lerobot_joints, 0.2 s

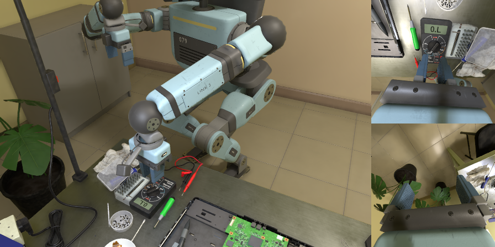R joints 94 4 -67 82 -89 114 -101, 555 63 236, 0 0 -100, 0 100 0, 94. L joints -60 144 36 62 129 -73 -163, 746 481 95, 1 0 -100, 15 -99 0, 24. Torso joints 11. Camera 1034 949 629, -54 -61 -58, -74 68 -4
{"right_j1.pos": 94.5, "right_j2.pos": 3.5, "right_j3.pos": -66.7, "right_j4.pos": 81.7, "right_j5.pos": -88.8, "right_j6.pos": 113.9, "right_j7.pos": -100.6, "right_grip.pos": 100, "left_j1.pos": -59.8, "left_j2.pos": 144.0, "left_j3.pos": 35.7, "left_j4.pos": 62.0, "left_j5.pos": 128.9, "left_j6.pos": -73.3, "left_j7.pos": -162.8, "left_grip.pos": 26, "t1.pos": 10.6}

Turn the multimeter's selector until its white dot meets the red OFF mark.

{"right_j1.pos": 94.4, "right_j2.pos": 3.6, "right_j3.pos": -66.7, "right_j4.pos": 81.8, "right_j5.pos": -88.8, "right_j6.pos": 113.9, "right_j7.pos": -100.6, "right_grip.pos": 100, "left_j1.pos": -62.5, "left_j2.pos": 143.7, "left_j3.pos": 39.5, "left_j4.pos": 59.6, "left_j5.pos": 126.8, "left_j6.pos": -74.3, "left_j7.pos": -166.4, "left_grip.pos": 26, "t1.pos": 11.4}
